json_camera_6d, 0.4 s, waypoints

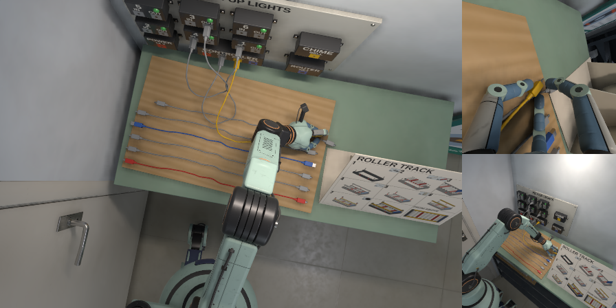R 295 -66 1142, 76 -4 64, 41 80 -44, 24, tips 0 -19 146, 18 10 147, -17 11 147. Base. Camera 2015, 2 -8 -100
{"arm": {"position": [0.295, -0.066, 1.142], "rotation": [0.496, -0.599, -0.628, 0.414, 0.799, -0.435], "gripper": 0.024, "thumb": [0.000, -0.019, 0.146], "index": [0.018, 0.010, 0.147], "middle": [-0.017, 0.011, 0.147]}, "base": [0.000, 0.000, 0.000]}

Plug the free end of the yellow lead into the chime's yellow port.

{"arm": {"position": [0.297, -0.065, 1.146], "rotation": [0.495, -0.601, -0.628, 0.413, 0.799, -0.438], "gripper": 0.011, "thumb": [0.000, -0.016, 0.146], "index": [0.012, 0.007, 0.147], "middle": [-0.010, 0.006, 0.147]}, "base": [0.000, 0.000, 0.000]}
